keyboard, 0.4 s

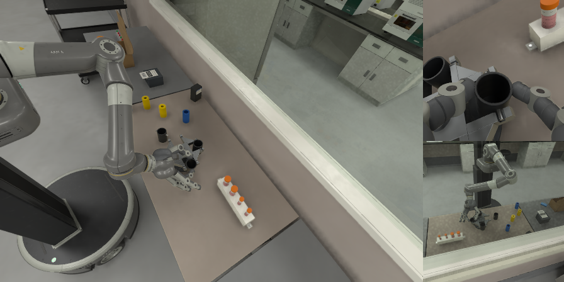R -17 696 403, 75 56 36, 18 35 -92, 40, tips 0 -33 175, 30 99 175, 0 31 178, -30 99 175. Camera 788, 9 79 60, 99 -11 0

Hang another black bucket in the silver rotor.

> z8 thumb 0 -5 1 middle 0 7 1
